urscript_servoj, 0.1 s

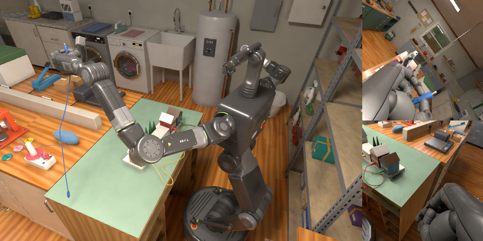R joints 132 98 -118 90 -56 84 154, 329 -474 1133, -21 36 -91, 87 50 0, 0, tips 21 44 80, 18 48 125, 6 44 74, -10 40 66, -23 39 60. L joints 125 73 -82 79 -101 43 -78, 546 495 1551, 82 -58 2, -58 -82 3, 0, tips 18 -35 106, 19 -55 108, 7 -45 62, -10 -43 56, -22 -42 51. Torso joints 383. Base. Camera -291 849 1865, 48 -61 -63, -78 -63 2
servoj([2.2989, 1.7101, -2.0617, 1.5692, -0.9856, 1.4669, 2.6793]) # right
rq_move(255) # right
set_thumb([0.021, 0.044, 0.080]) # right
set_index([0.018, 0.048, 0.125]) # right
set_middle([0.006, 0.044, 0.074]) # right
set_ring([-0.010, 0.040, 0.066]) # right
set_little([-0.023, 0.039, 0.060]) # right
servoj([2.1778, 1.2738, -1.4313, 1.3712, -1.7586, 0.7557, -1.3637]) # left
rq_move(254) # left
set_thumb([0.018, -0.035, 0.106]) # left
set_index([0.019, -0.055, 0.108]) # left
set_middle([0.007, -0.045, 0.062]) # left
set_ring([-0.010, -0.043, 0.056]) # left
set_little([-0.022, -0.042, 0.051]) # left
set_torso([0.383])
set_base([0.000, 0.000, 0.0000])

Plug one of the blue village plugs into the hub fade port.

set_thumb([0.021, 0.044, 0.081]) # right
set_index([0.017, 0.048, 0.124]) # right
set_middle([0.006, 0.044, 0.075]) # right
set_ring([-0.010, 0.040, 0.067]) # right
set_little([-0.022, 0.039, 0.060]) # right
servoj([2.1758, 1.2776, -1.4325, 1.3800, -1.7693, 0.7497, -1.3503]) # left
rq_move(255) # left
set_thumb([0.019, -0.046, 0.100]) # left
set_index([0.021, -0.046, 0.103]) # left
set_middle([0.007, -0.045, 0.063]) # left
set_ring([-0.011, -0.042, 0.056]) # left
set_little([-0.021, -0.041, 0.051]) # left
set_base([0.000, 0.000, 0.0002])
